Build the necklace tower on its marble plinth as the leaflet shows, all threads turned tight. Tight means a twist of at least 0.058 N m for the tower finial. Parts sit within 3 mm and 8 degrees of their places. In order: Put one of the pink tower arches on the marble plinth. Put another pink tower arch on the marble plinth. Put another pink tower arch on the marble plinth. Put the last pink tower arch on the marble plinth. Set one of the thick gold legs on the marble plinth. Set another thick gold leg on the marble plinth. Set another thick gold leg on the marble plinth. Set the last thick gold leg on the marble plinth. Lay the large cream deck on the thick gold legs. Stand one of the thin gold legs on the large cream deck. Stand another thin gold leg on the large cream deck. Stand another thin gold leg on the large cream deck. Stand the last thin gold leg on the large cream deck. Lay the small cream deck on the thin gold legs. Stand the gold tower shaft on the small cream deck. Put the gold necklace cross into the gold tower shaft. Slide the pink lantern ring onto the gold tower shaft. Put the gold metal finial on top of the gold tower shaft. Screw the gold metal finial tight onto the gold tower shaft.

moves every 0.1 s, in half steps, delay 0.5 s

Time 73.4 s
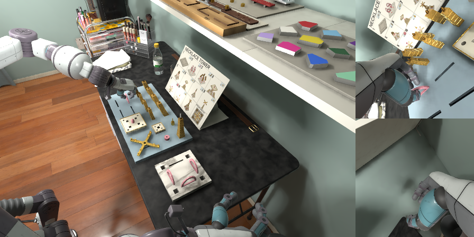C544 R540636308550531581585500448045t521526653i530591654m506591654e409702277 L421686490481590538411501454012t522457652i533425654m509425654e304609502

Lt500496500i500506500m500505500
Li500506500m500505500
Lt500501500i500504500m500502500
Lt500495498i499502498m500502498
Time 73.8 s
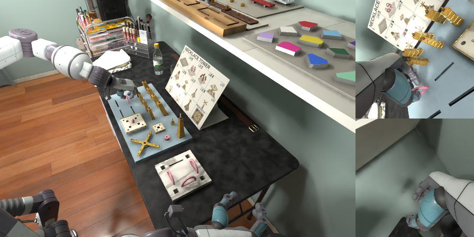C544 R540636308550531581585500448045t521526653i530591654m506591654e409702277 L421686490481590538411501454010t522457653i534427655m509427655e304609502

Lt501487495i498504497m499504497
Lt502483494i498506497m499506497
Lt502485495
hold
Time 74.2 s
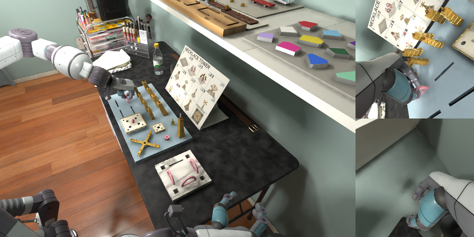C544 R540636308550531581585500448045t521526653i530591654m506591654e409702277 L421686490481590538411501454002t522455654i534432655m509432655e304609502

hold
L500492500
L500482500
L500476500
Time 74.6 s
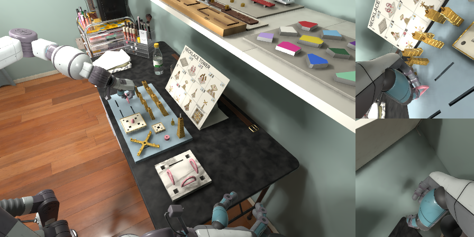C544 R540636308550531581585500448045t521526653i530591654m506591654e409702277 L421686490481590538411501454000t521453652i533432654m509432654e304609502

L499472498e501480502
L502456493500502500500
L508436483502506501500
L518432452502516501500
L530440419501528502500e529470500
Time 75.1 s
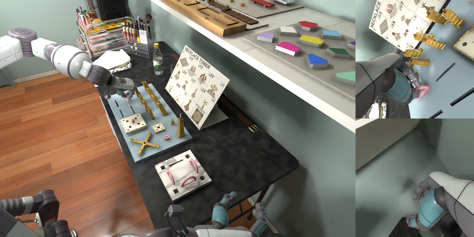C544 R540636308550531581585500448045t521526653i530591654m506591654e409702277 L421684490481590538411501454000t521453652i534432654m509432654e304609502

L542462393501538502500e543478499
L549478381502542501500e557490495
L549498375502546501500e564504491
L550502377502546499500e567502488
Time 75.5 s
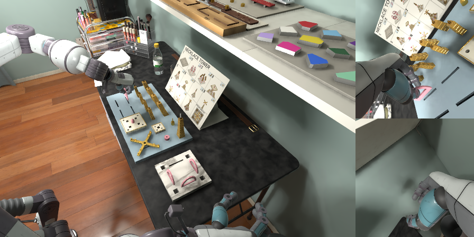C544 R540636308550531581585500448045t521526653i530591654m506591654e409702277 L423672486483590540409501458000t521453652i534432654m509432654e305604503

L550506379500546500500e569506486
L553506380500546500500e572504483
L559506382500546500500e577502479
L562506386500546500500e579498477
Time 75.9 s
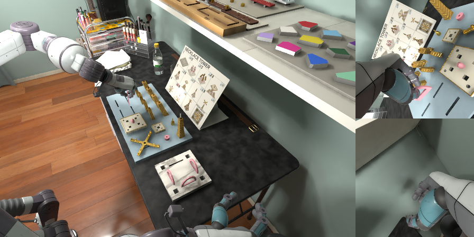C544 R540636308550531581585500448045t521526653i530591654m506591654e409701277 L432667463494589545401501485000t522453652i534432654m509432654e316601502

L567504387500546500500e583498471
L570504390501546498500e579502470
L575506393501546498500e582500465
L580506398499546498500e583494461
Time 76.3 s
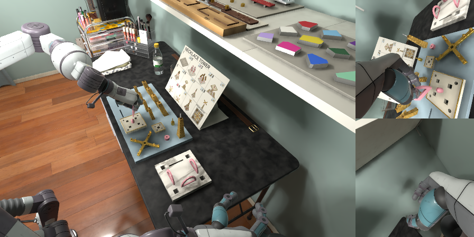C544 R540636308550531581585500448045t521526653i530591654m506591654e409701277 L443668438508588546401500517000t522453652i534432654m509432654e331601498

L585504400499546498500t501487496m500507496e584490457
L585506402499546498500e583488453
L586508404499546498500e583488447
L587512406499546498500e582486443
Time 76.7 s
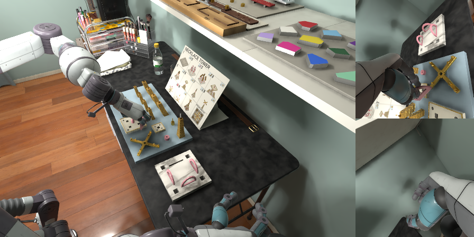C544 R540636308550531581585500448045t521526653i530591654m506591654e409702277 L455668418521588543410500544000t522453652i534432654m509432654e343601494

L582520414499542498500e579490439
L573532424499536498500e568494444
L549540452499526498500
L527540476499514498500
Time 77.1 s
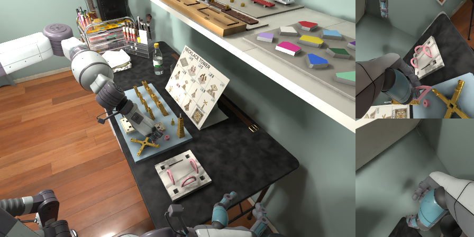C544 R540636308550531581585500448045t521526653i530591654m506591654e409702277 L474670395535587534431500572000t521453652i534432654m510433654e365598482

L509526495
L502510499498502499500
hold
hold
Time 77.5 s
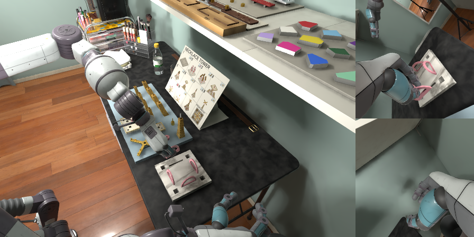C544 R540636308550531581585500448045t521526653i530591654m506591654e409702277 L488674380543587525450500586000t521453652i534432654m510433654e377596472

L500502500
L500504500496506501500
L501504502494514500500
L501506504
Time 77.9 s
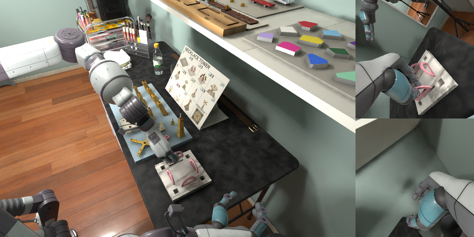C544 R540636309550531581585500448045t521526653i530591654m506591654e409702277 L490678378545586523454500589000t521453652i534432654m510433654e380599469

L499510502
L498512499
L499510498
L497508497498500501500
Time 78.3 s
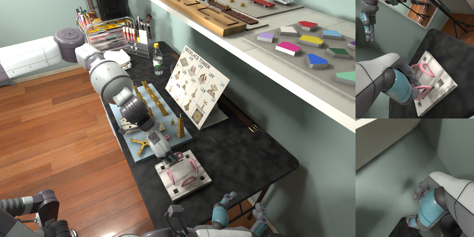C544 R540636308550531581585500448045t521526653i530591654m506591654e409702277 L490679378545587520456502590000t521453652i534432654m510433654e380599470

L497506497
L498510501497500505500
L500500500500500500500
hold
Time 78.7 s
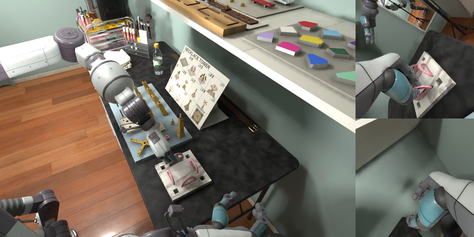C544 R540636308550531581585500448045t521526653i530591654m506591654e409702277 L490681378546587518459503591000t521453652i534432654m510433654e379599470

hold
hold
hold
hold
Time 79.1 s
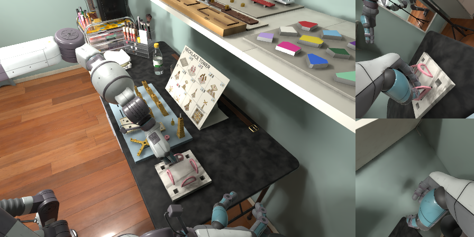C544 R540636308550531581585500448045t521526653i530591654m506591654e409702277 L490681378546587517459504591000t521453652i533433654m510433654e379599470

L500494500
L500492500
L500492500
hold
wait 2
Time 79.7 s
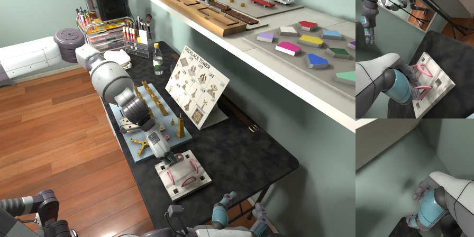C544 R540636308550531581585500448045t521526653i530591654m506591654e409702277 L490681378546587517459504591000t521453652i533433654m510433654e379600470

L502500501
L504500501499498502500
L504504501499498504500
L502508499
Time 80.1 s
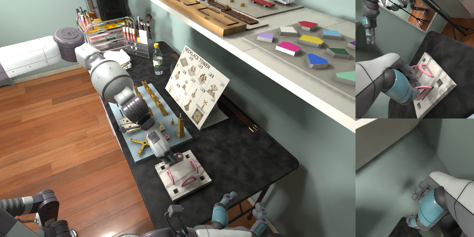C544 R540636308550531581585500448045t521526653i530591654m506591654e409702277 L490680378546587517459504591000t521453652i533433654m510433654e379599470

L498510499
hold
L498506499499500502500
L502506499496500507500
L504508501496500507500
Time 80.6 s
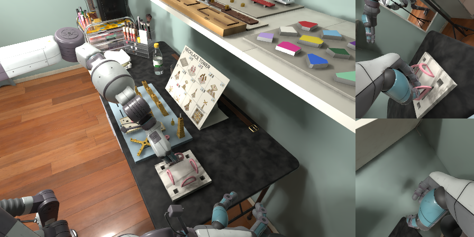C544 R540636308550531581585500448045t521526653i530591654m506591654e409702277 L490680378545588517458504591000t521453652i533433654m510433654e380599470

L507508504496500507500
L503512503
L503512503499500502500t503486495
L502512501
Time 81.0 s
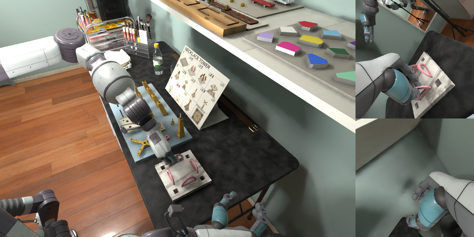C544 R540636308550531581585500448045t521526653i530591654m506591654e409702277 L490682377543589516458504591000t521453652i533432654m510433654e380599470

L502508499
hold
hold
hold
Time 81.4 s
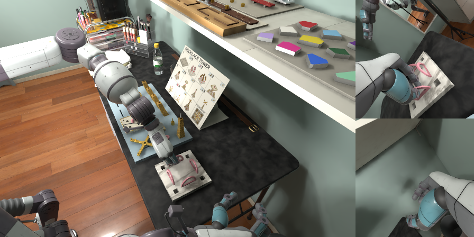C544 R540636308550531581585500448045t521526653i530591654m506591654e409702277 L490684378540591514458504591000t521453652i534432654m510433654e381599468

Lt501492498i499504499m499504499
Lt500499500i500501500m500501500
Lt500501500i500499500m500499500
hold
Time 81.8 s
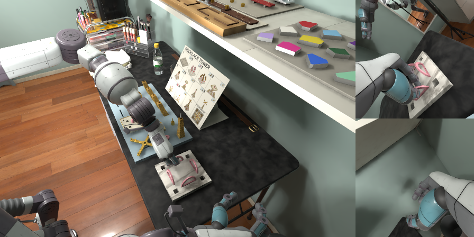C544 R540636308550531581585500448045t521526653i530591654m506591654e409702277 L491685378539591514458504591000t522453652i534432654m510432654e381600468

Lt500500499m500499499
Lt500501500i500499500m500499500
Lt500504500i500496500m500496500
Lt500507500i500492499m500493500
L500500500t500506501i500494500
Lt500503501m499496501
L500492500e502488499
L500474500e499476502
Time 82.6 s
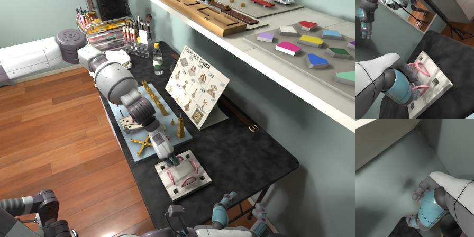C544 R540636308550531581585500448045t521526653i530591654m506591654e409702277 L491685378539591514458504591005t522455652i534430655m510430654e381600468

L500456500e499468502
L500450500e499468502
L500458500
L500476500
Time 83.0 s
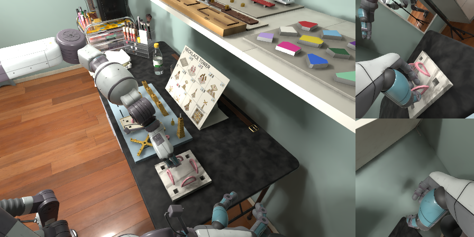C544 R540636308550531581585500448045t521526653i530591654m506591654e409702277 L491685378539591514458504591018t522461653i534423655m509423654e381599468

hold
hold
hold
hold
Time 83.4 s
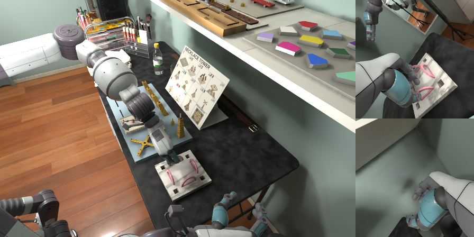C544 R540636308550531581585500448045t521526653i530591654m506591654e409702277 L491678378540591514458504591018t522461653i534423655m509423655e381594469

hold
hold
hold
Li500499500
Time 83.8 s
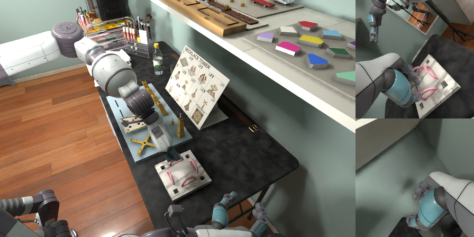C544 R540636308550531581585500448045t521526653i530591654m506591654e409702277 L491675378539591514458504591018t522461653i534423655m509423655e381593469

Lt499508502i499489503m500506496
Lt499525503i496471504m498520478
Lt500537501i493460500m499521458
Lt501539498i489462495m502514451
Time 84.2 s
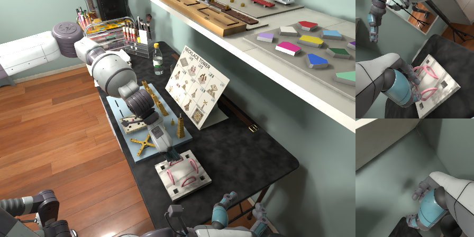C544 R540636308550531581585500448045t521526653i530591654m506591654e409702277 L491675378539591514458504591018t522461653i534423655m509423655e381593469

Lt501530495i493476494m501503464
Li495489496
Li498497499
Lm500500498
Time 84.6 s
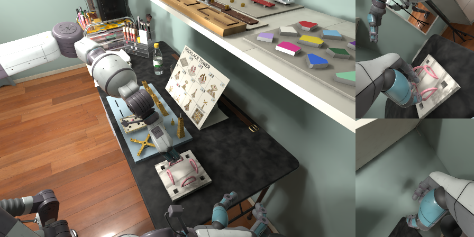C544 R540636308550531581585500448045t521526653i530591654m506591654e409702277 L491675378539591514458504591037t521477656i531402659m506438639e381593469

hold
hold
hold
hold
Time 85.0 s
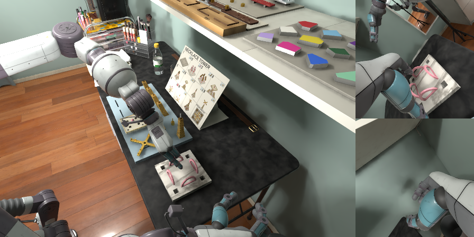C544 R540636308550531581585500448045t521526653i530591654m506591654e409702277 L491675378539591514458504591082t522513652i522375654m508446594e381593469

L497482505498496501500t499493502i500501500
L493466514499490502500t500489502i500504501
L480456541497476503500t500487502i500507502
L466460565495460505500t500488500i500509501
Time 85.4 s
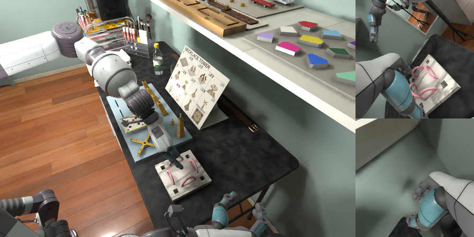C544 R540636308550531581585500448045t521526653i530591654m506591654e409702277 L491675378539591514458504591085t522514651i521371653m508446593e381593469

L452468592491444506500t500490500i500510501
L446476606489436507500t500491500i500510500e421508561
L446488616489430505500t500491500i500510500e420516557
L454488620488428503500t500490500i500510500e424518549
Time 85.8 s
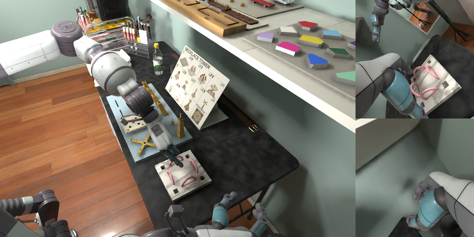C544 R540636308550531581585500448045t521526653i530591654m506591654e409702277 L490671380538591515454504589076t522506653i521373653m508446593e378590472

L461494623488428503500t500490500i500510500e432524541
L468492629490428503500t500491500i500510500e437518536
L480492632490428501500t500491500i500511500e449516526
L488492634489428499500t500492500i500511500e460512519
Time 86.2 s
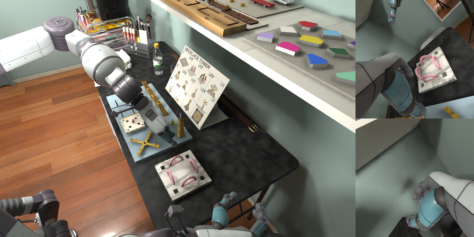C544 R540636308549531581585500448045t521526653i530591654m506591654e409702277 L481666396528594521428506569058t522494654i522385655m508446593e367590480

L497496633489428497500t500491500i501511500e467516515
L502498630491430496500t500500499i500502500e478512510
L503512617493438496500t500494499i501507499m500500498e487516506
L504524600495448495500t500499500i500503500m500499500
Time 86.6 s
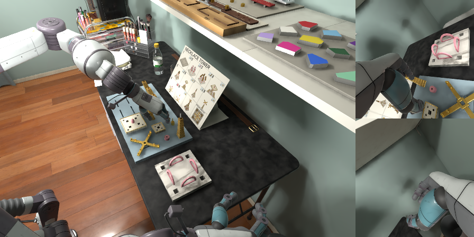C544 R540636308549531581585500448045t521526653i530591654m506591654e409702276 L473664421515596523404508525039t522482654i522398655m508446593e352594490

L504536567497464497500t500497500i500503500
L501538535499480498500t500497500i500503500m500500501
L501528510t500490498i501511498m500500497
Lt499500500i500501500m500501500
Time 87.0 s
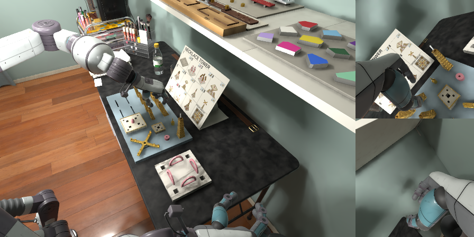C544 R540636308550531581585500448045t521526653i530591654m506591654e409702277 L471662448505598519404510475025t522473653i522410655m508446593e345597493

L502502499t500503501i500497501m500500501
hold
hold
Li499499500
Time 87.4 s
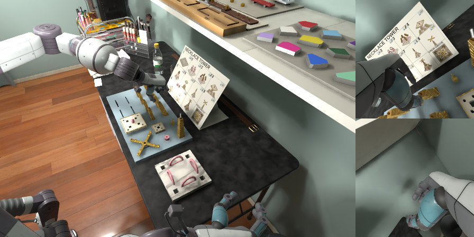C544 R540636308550531581585500448045t521526653i530591654m506591654e409702277 L471669463503599517414511450019t522469653i523415655m508445593e344603493

hold
L500502500
L500512500
L500524500
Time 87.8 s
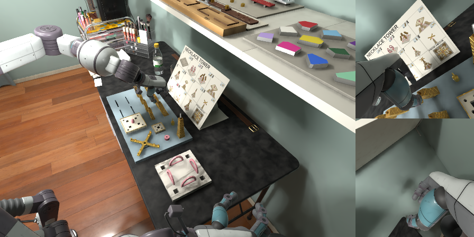C544 R540636308550531581585500448045t521526653i530591654m506591654e409702277 L472669463503598518414512450020t521470653i523414655m508446593e344603493

L500538500500498500500e503512497
L500544500t500497500i500502500
L502540499502500499500t500495499i501505499m500500499
L499534498t500498500i500502500m500500501
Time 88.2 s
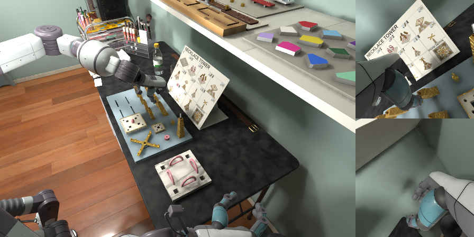C544 R540636308550531581585500448045t521526653i530591654m506591654e409702277 L472670463503598518414512450021t521471654i522414655m508446593e344603493

L500520500m500500501
L500508500
hold
Lt500498500i501503500
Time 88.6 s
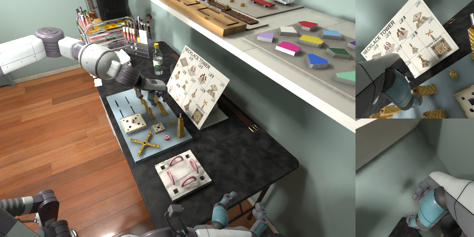C544 R540636308550531581585500448045t521526653i530591654m506591654e409702277 L472677463503598518415511449019t522469654i522415655m508446593e345607492

Lt500494500i501506500
Li501506500
Lt500494500i501506500
Lt500498500i500503500
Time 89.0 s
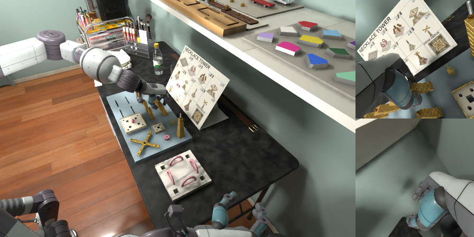C544 R540636308550531581585500448045t521526653i530591654m506591654e409702277 L472681463503598518415512449017t522468654i523416655m508446593e345609492

Lt501492497i501509497m500500498
Lt501483494i502517494m500501496
Lt502476492i504523491
Li504522492m500500496
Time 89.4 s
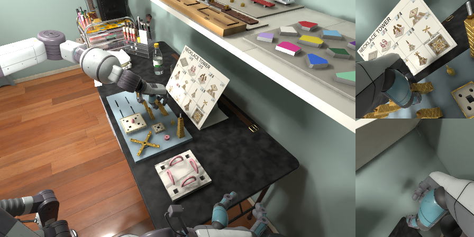C544 R540636308550531581585500448045t521526653i530591654m506591654e409702277 L472681463503598518415512449010t522463654i524421655m508446593e345609492

Lm500500496
Lm500500496
Lm500500496
hold
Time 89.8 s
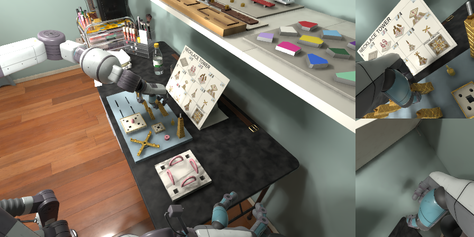C544 R540636308550531581585500448045t521526653i530591654m506591654e409702277 L472681463503598518415512449006t522462653i524423655m508446591e345609492

Lm500500496
hold
L500494500m500500496
L500488500
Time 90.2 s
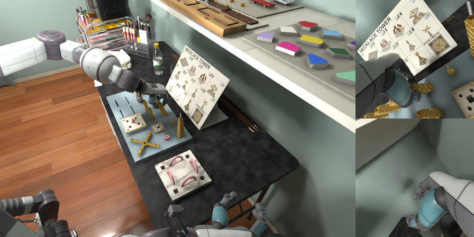C544 R540636308550531581585500448045t521526653i530591654m506591654e409702277 L472681463503598518415512449006t522461653i524423655m509446586e345609492

L500480500m500499498
L500476500
L500464494e502478501
L503450481e508470500
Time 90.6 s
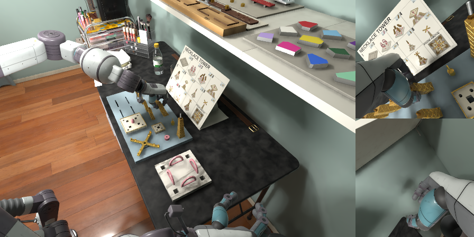C544 R540636308550531581585500448045t521526653i530591654m506591654e409702277 L472681463503598518415512449006t522461653i524423655m509446582e345609492

L510442452e527468491
L519446418e550476478
L525458392e568482467
L527472379e578492458
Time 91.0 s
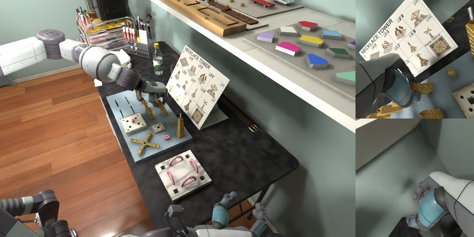C544 R540636308550531581585500448045t521526653i530591654m506591654e409702277 L472677463503598518415512449006t521461653i524423655m509445579e345607492

L529478376e579496454
L531484376498500501500e583496447
L534484379t504478493m500499500e585496440
L540486379e586496433
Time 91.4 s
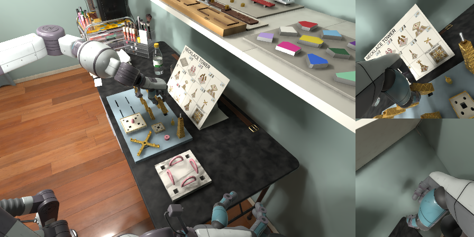C544 R540636308550531581585500448045t521526653i530591654m506591654e409702277 L474666451503598518415512449006t521461653i524423655m509445579e353601489

L546486380e587498425
L551486383e586498419
L556486385e582498414
L561486390e577496411
